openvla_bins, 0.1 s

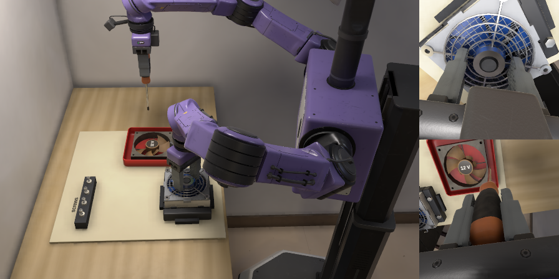R -187 -206 1312, -1 78 63, -5 -63 77, 30. L -62 107 1222, -2 77 64, 67 -46 58, 52. Camera 948, 2 -77 -64

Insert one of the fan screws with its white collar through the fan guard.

128 128 128 128 128 128 55 120 123 125 128 125 126 141
